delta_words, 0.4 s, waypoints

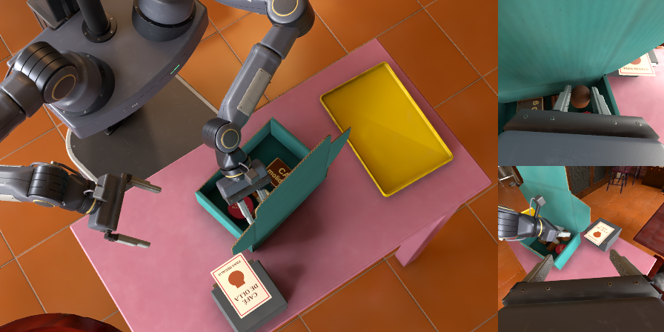R -246 1572 441, 81 57 -13, -16 0 -99, 110. L -14 1723 484, 36 71 -61, -86 0 -52, 38. Base. Camera 1813, -2 94 33, 100 2 0

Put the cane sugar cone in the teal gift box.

R right 0 L right 1 down 41 away 1 close 1 B500500500
